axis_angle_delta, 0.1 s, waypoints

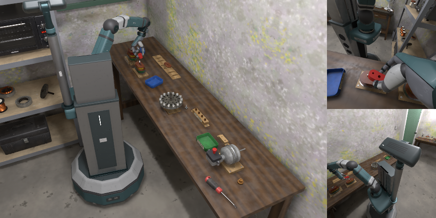R 308 -360 939, -46 -20 -86, 4 97 -25, 13, tips 16 27 124, 16 64 125, 7 45 63. Base. Camera -1671 -6 2035, 75 -20 -63, -26 -97 0

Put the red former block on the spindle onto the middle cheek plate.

position: 0.2 1.4 0.0; rotation: 0.66 -0.13 0.74 20.1; gripper: 0.0; thumb: 0.1 1.3 -0.4; index: 0.2 -1.3 -0.4; middle: 0.0 0.0 0.1
base: 0.0 0.0 0.0
